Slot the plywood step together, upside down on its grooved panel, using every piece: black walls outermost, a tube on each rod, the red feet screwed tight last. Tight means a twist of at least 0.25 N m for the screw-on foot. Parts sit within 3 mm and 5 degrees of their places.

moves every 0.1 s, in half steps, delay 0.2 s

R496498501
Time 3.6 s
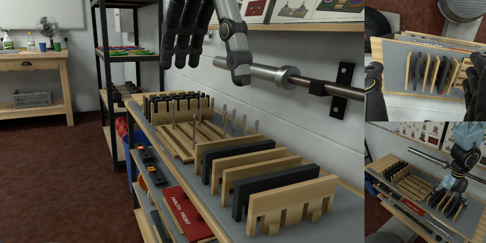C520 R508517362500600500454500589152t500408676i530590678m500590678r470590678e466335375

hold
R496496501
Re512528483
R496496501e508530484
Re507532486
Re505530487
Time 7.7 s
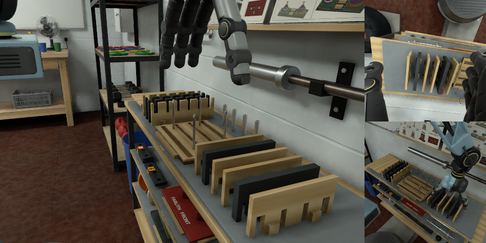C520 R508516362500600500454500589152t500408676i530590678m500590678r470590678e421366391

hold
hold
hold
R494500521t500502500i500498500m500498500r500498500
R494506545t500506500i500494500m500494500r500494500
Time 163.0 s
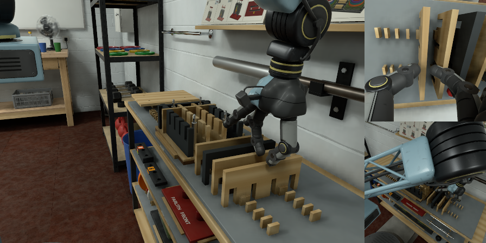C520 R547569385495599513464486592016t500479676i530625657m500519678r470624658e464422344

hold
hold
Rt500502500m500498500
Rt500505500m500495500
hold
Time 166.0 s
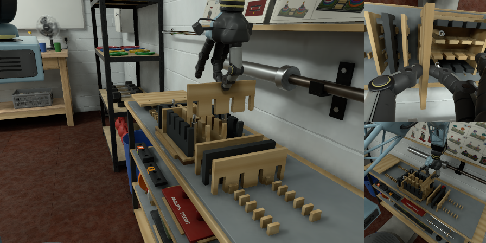C520 R527537434496599511464488593005t500485675i530598675m500513677r470595676e455393370

R454494609
R451496610498500499500
R455500607e539520546
R461508588
R470522564
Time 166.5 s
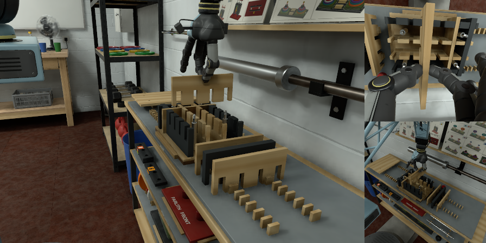C520 R516537462496599510464490593005t500485675i530598675m500513677r470595676e458389388

R483534534
R492540516
R497526503
R496508499
hold
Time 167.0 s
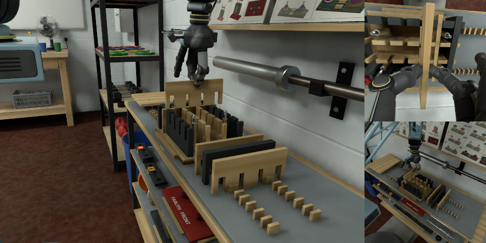C520 R511545473496599509464490593005t500485675i530598675m500513677r470595676e464392398

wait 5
R497498501
hold
hold
hold
R497502501503500499500
R500506500506500500500
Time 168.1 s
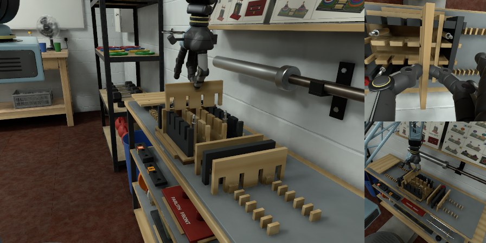C520 R511545473496599510464489593005t500485675i530598675m500513677r470595676e465393399

R499514497
R498520499
R497534503
R497544503500500500500
R497546501
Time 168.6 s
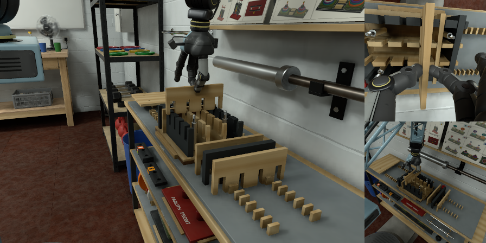C520 R511549473496599513464487592005t500485675i530598675m500513677r470595676e467395397

R497540501
R497536503502500501500
R496536501
R498540499504500501500
R497544501506500500500
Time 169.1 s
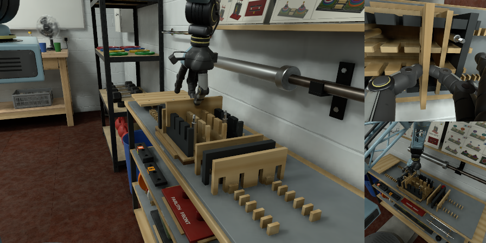C520 R511560473495599514464485592005t500485675i530598675m500513677r470595676e473401400

R497540501506500500500
R496528501e536552466
R496514501e527542467
Re519534471
R497502503500500500500
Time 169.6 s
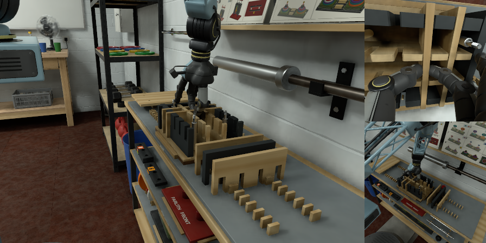C520 R511570473494598517464482592005t500485675i530598675m500513677r470595676e479408399

hold
Rt500520490m500467482r500499500
Rt500507497m500488495r500499500
Rt500499500m500500501r500501500
Rm500501500r500501500
Rt500499500
Rt500499500m500500499
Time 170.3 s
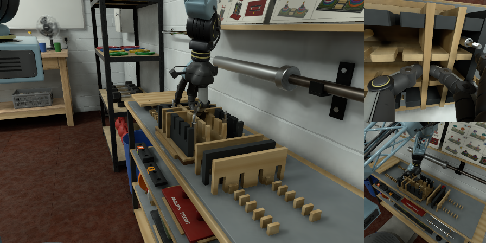C520 R511570473494598517464482592008t500484675i530598675m500515678r470595676e479409399

Rt500497500m500502499
Rt500497500
Rm500502500
R496498501t500499500m500501500
Rr500499500
hold
R497494501t500501500
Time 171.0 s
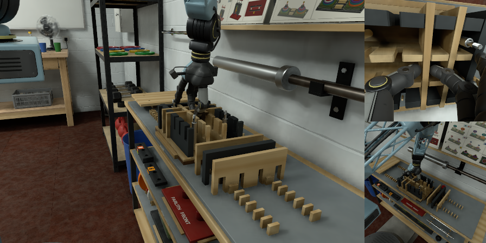C520 R511570473494598517464482592014t500480675i530598675m500518677r470596676e479409398

R497478501
R497456501t500500499i500505497r500506498
R500430494t500498501i500515491m500501501r500518491
R506418479t500498501i500516490r500520489
R518438445i500516489r500519487
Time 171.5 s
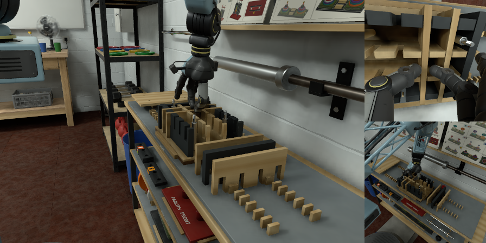C520 R511564473494598517464482592014t500481675i530600674m500518677r470598675e477407397

R532470414i500514490r500510492
R543492394497500501500i500510492r500508493
R544498391i500507495r500506495
R541498394r500505496e501542409
R539498393498500499500e501544411
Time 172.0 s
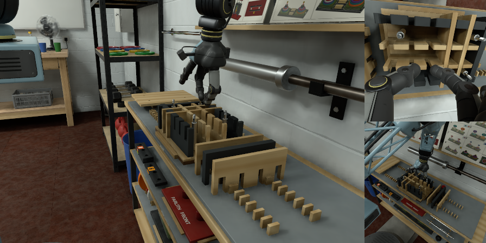C520 R519554454494598516464483592017t500479676i530622659m500519678r470621660e469401382

R539498393496500499500e500546417
R541498394i500501499
R541498394
R542498392
R541500394496500499500
